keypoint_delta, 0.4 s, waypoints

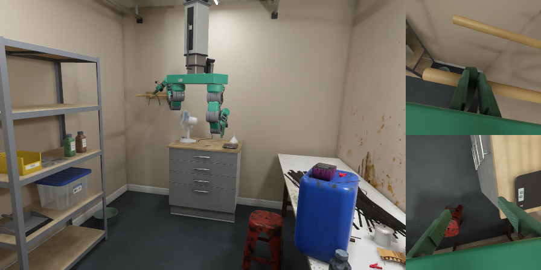R 215 455 2526, -6 99 9, 20 -7 98, 104. L -597 57 3017, -74 66 17, 22 0 98, 19. Base. Camera 742, 0 18 98, 100 -3 0

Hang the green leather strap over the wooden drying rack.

R499500500 L500503500505500521495500480 B500501500
